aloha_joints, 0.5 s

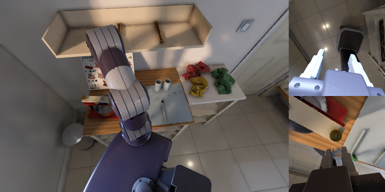R joints 40 5 45 114 -2 16 -11, 263 -359 218, 0 -1 -100, -46 -89 1, 24. L joints 17 -16 40 128 0 27 -17, 260 250 293, 0 0 -100, 0 -100 0, 60. Torso joints 835. Base. Head -67 58. Camera -32 -63 896, 21 -49 -85, -92 -40 0
[0.296, -0.275, 0.701, 2.239, -0.001, 0.478, -0.295, 0.64, 0.690, 0.083, 0.786, 1.995, -0.027, 0.277, -0.184, 0.26, 0.835, 0.000, 0.000, 0.000, -1.161, 1.013]

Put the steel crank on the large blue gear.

[0.297, -0.275, 0.701, 2.239, 0.001, 0.478, -0.298, 0.64, 0.529, 0.188, 0.718, 1.852, -0.010, 0.381, -0.428, 0.00, 0.835, 0.000, 0.000, 0.000, -1.159, 1.012]
